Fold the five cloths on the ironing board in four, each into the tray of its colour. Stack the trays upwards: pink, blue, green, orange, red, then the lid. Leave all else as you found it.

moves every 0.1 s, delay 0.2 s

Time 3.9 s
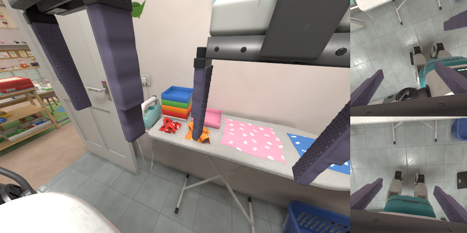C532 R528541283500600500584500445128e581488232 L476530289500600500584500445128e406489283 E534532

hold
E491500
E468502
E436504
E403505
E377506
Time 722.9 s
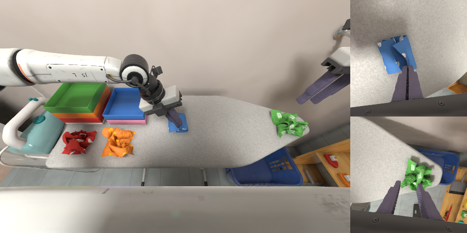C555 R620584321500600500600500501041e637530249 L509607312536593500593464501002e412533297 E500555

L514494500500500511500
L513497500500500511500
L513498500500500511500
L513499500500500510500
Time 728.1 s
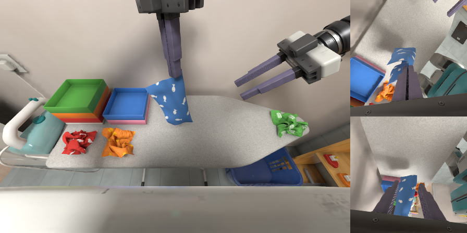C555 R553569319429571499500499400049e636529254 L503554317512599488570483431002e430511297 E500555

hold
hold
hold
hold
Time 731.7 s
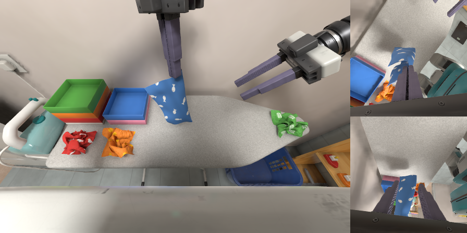C555 R553569319429571499500500400049e636529254 L503554317512599488570483431002e430511297 E500555

R494504501501500502500 L500499501500497499500
R489508502501500505500 L499498502500494499500
R486510502501500506500 L498497503500493500500
R485510502502500506500 L499497503500493500500
R484510502502500507500 L499496503500492500500
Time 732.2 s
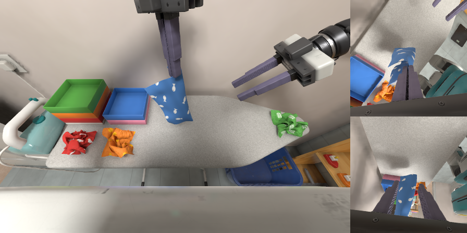C555 R550572320426568500500501400049e636531254 L503553317513598488574482435002e428511297 E500555

R483511502502500508500 L498496504500491500500
R482512503502500508500 L498497504500490500500
R482512503502500507500 L499497504499490500500
R482511503502500507500 L499496504500490500500
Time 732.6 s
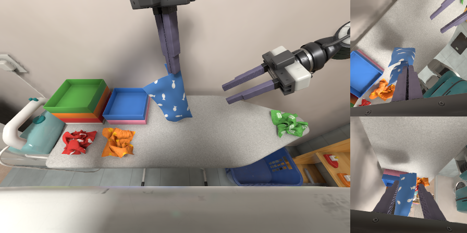C555 R542577321419558502500504400049e635534256 L502552319515598490583483447002e427510296 E500555

R482511502502500508500 L498496504500490500500
R483512502502500508500 L498496504500491500500e497494496
R483511503503500507500e497507507 L498497504500491500500
R484510503502501507500e497506507 L498497503500491500500
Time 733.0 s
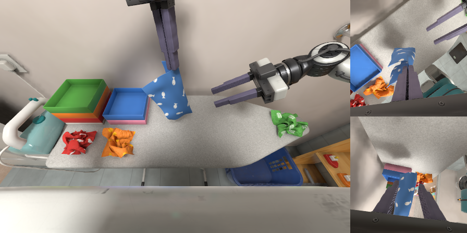C555 R535582322413550503500506400049e634538259 L501550320516598492589482458002e427508295 E500555

R485510502502501506500 L498497503500491500500
R487510502502500506500 L499497503500492500500
R488507502502500505500 L500497503500493500500
R493505501501500503500 L500498502
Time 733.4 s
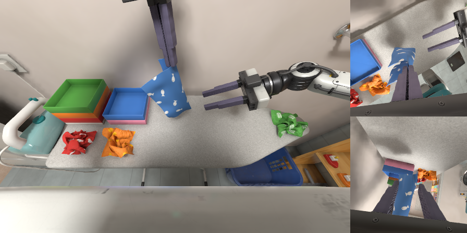C555 R527587323408539505499510401049e633541262 L501549322517598494594482471002e426506294 E500555

hold
hold
hold
hold
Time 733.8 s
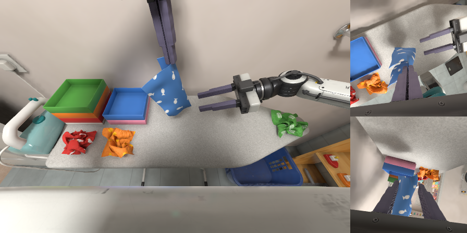C555 R525588323407537505499511401049e632543263 L501548323517598495595482474002e426506294 E500555

hold
hold
hold
hold
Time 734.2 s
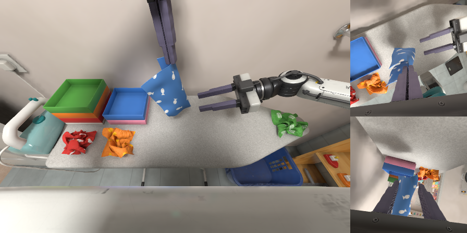C555 R525588323407537505499511401049e632543263 L501548323517598495595482474002e426506294 E500555

hold
hold
hold
hold
